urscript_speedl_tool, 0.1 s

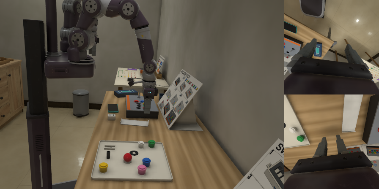R 53 400 1090, 0 100 1, -9 -1 100, 32. L -354 211 1697, 0 100 0, -41 0 91, 94. Base. Camera 1380, 2 28 96, 100 -7 0

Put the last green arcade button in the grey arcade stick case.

speedl(in_tool([-0.022, -0.227, 0.039, 0.00, 0.00, 0.00]), a=5) # right
rq_move(168) # right
speedl(in_tool([0.000, 0.000, 0.000, 0.00, 0.00, 0.00]), a=5) # left
rq_move(0) # left
set_base([0.000, 0.000, 0.00])
